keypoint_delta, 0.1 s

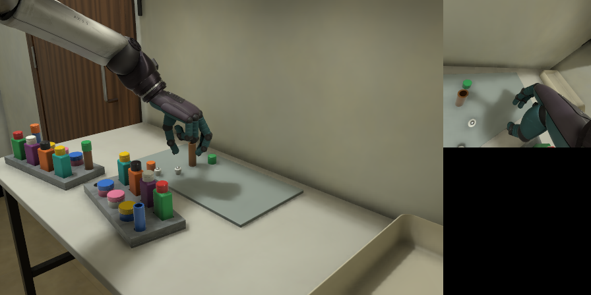R -73 327 821, 5 100 -1, 99 -5 -11, 37, tips 15 21 124, 23 73 126, 6 73 125, -10 40 66, -21 39 59. Base. Camera 430, 0 37 93, 100 -1 0

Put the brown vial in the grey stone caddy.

R506508568491498500492502508t500500500i500500500m500500500r500500500l500500500 B500500500
